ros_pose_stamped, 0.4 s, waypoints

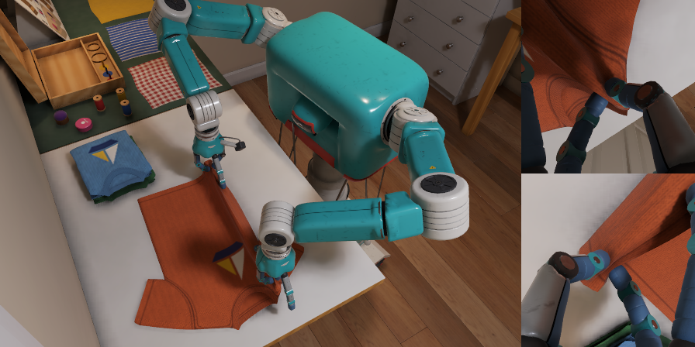R 420 -64 69, 0 -1 -100, 99 -15 0, 3, tips 0 -7 123, 75 0 122, 0 10 123, -76 0 122. L 489 302 69, 0 0 -100, -99 16 0, 1, tips 0 5 124, 84 0 118, 0 -9 124, -75 0 122. Base. Camera 803 655 982, -40 -51 -76, -80 61 0
right_pose: {position: {x: 0.4199, y: -0.0644, z: 0.0687}, orientation: {x: 0.758, y: 0.652, z: -0.003, w: 0.004}}
right_gripper: {position: 0.0035}
right_thumb: {thumb_x: 0.0000, thumb_y: -0.0073, thumb_z: 0.1231}
right_index: {index_x: 0.0753, index_y: 0.0000, index_z: 0.1220}
right_middle: {middle_x: 0.0000, middle_y: 0.0095, middle_z: 0.1232}
right_ring: {ring_x: -0.0756, ring_y: 0.0000, ring_z: 0.1218}
left_pose: {position: {x: 0.4894, y: 0.3017, z: 0.0691}, orientation: {x: 0.648, y: -0.762, z: 0.000, w: 0.001}}
left_gripper: {position: 0.0013}
left_thumb: {thumb_x: 0.0000, thumb_y: 0.0055, thumb_z: 0.1235}
left_index: {index_x: 0.0840, index_y: 0.0000, index_z: 0.1182}
left_middle: {middle_x: 0.0000, middle_y: -0.0092, middle_z: 0.1236}
left_ring: {ring_x: -0.0748, ring_y: 0.0000, ring_z: 0.1223}
base: {forward: 0.0000, left: 0.0000, turn_left: 0.000}

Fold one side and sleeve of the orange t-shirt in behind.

right_pose: {position: {x: 0.4329, y: -0.0671, z: 0.0862}, orientation: {x: 0.758, y: 0.652, z: 0.004, w: 0.016}}
right_gripper: {position: 0.0000}
right_thumb: {thumb_x: 0.0000, thumb_y: 0.0016, thumb_z: 0.1179}
right_index: {index_x: 0.0755, index_y: 0.0000, index_z: 0.1217}
right_middle: {middle_x: 0.0000, middle_y: -0.0040, middle_z: 0.1160}
right_ring: {ring_x: -0.0757, ring_y: 0.0000, ring_z: 0.1217}
left_pose: {position: {x: 0.5007, y: 0.3002, z: 0.0865}, orientation: {x: 0.647, y: -0.762, z: 0.006, w: -0.009}}
left_gripper: {position: 0.0000}
left_thumb: {thumb_x: 0.0000, thumb_y: -0.0037, thumb_z: 0.1186}
left_index: {index_x: 0.0838, index_y: 0.0000, index_z: 0.1183}
left_middle: {middle_x: 0.0000, middle_y: 0.0046, middle_z: 0.1165}
left_ring: {ring_x: -0.0747, ring_y: 0.0000, ring_z: 0.1224}
base: {forward: 0.0002, left: 0.0000, turn_left: 0.000}
